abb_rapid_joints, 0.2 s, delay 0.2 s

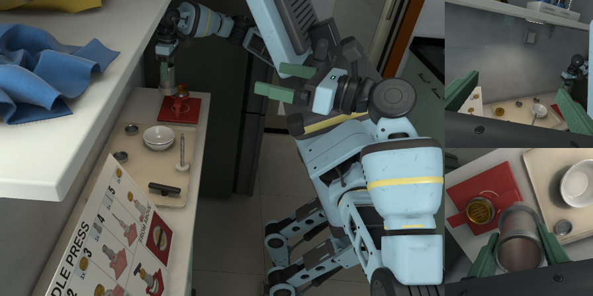R joints 134 44 -86 81 -81 106 -132, 567 -299 203, 0 0 -100, 16 99 0, 51. L joints 70 92 43 141 -72 67 43, 275 264 490, 89 -45 -7, -46 -89 -5, 110. Torso joints 384. Base. Camera 374 886 789, -2 -79 -61, -100 -3 7
T_ROB_R: MoveAbsJ [133.7,43.9,-86.2,81.1,-81.1,105.6,-131.9], vmax, fine, tool0;
T_ROB_R: g_MoveTo 51.5;
T_ROB_L: MoveAbsJ [70.0,92.4,43.0,140.8,-72.3,66.9,43.4], vmax, fine, tool0;
T_ROB_L: g_MoveTo 110.0;
Set_torso [383.9];
Set_base [0.0,0.0,0.0];

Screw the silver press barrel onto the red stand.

T_ROB_R: MoveAbsJ [132.2,49.9,-85.6,78.4,-84.1,106.3,-154.0], vmax, fine, tool0;
T_ROB_R: g_MoveTo 40.0;
T_ROB_L: MoveAbsJ [70.1,92.2,43.0,140.8,-72.3,67.1,43.4], vmax, fine, tool0;
Set_base [0.0,-0.2,0.0];
